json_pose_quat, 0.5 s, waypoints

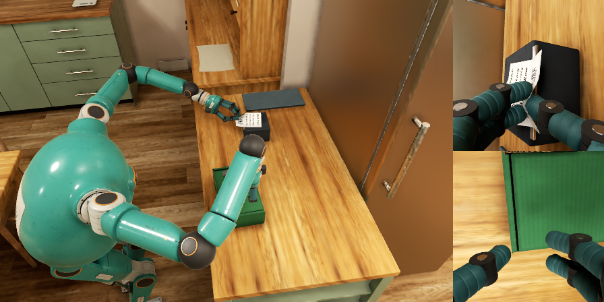R 518 -289 1029, 4 13 -99, 20 97 14, 30, tips 0 -24 145, 12 23 146, -12 23 147. L 661 173 944, 66 -65 -39, -40 13 -91, 0, tips 0 4 143, 12 -5 146, -12 -8 145. Base. Camera 226 -905 1898, 24 67 -71, 93 -36 -3
{"right": {"position": [0.518, -0.289, 1.029], "rotation": [0.013, 0.099, 0.993, 0.068], "gripper": 0.030, "thumb": [0.000, -0.024, 0.145], "index": [0.012, 0.023, 0.146], "middle": [-0.012, 0.023, 0.147]}, "left": {"position": [0.661, 0.173, 0.944], "rotation": [0.165, -0.392, 0.734, -0.529], "gripper": 0.000, "thumb": [0.000, 0.004, 0.143], "index": [0.012, -0.005, 0.146], "middle": [-0.012, -0.008, 0.145]}, "base": [0.000, 0.000, 0.000]}

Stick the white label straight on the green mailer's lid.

{"right": {"position": [0.517, -0.289, 1.029], "rotation": [0.014, 0.100, 0.993, 0.067], "thumb": [0.000, -0.024, 0.146], "index": [0.012, 0.023, 0.147]}, "left": {"position": [0.652, 0.175, 1.001], "gripper": 0.001, "thumb": [0.000, 0.001, 0.142], "index": [0.012, 0.001, 0.144], "middle": [-0.012, -0.006, 0.144]}}
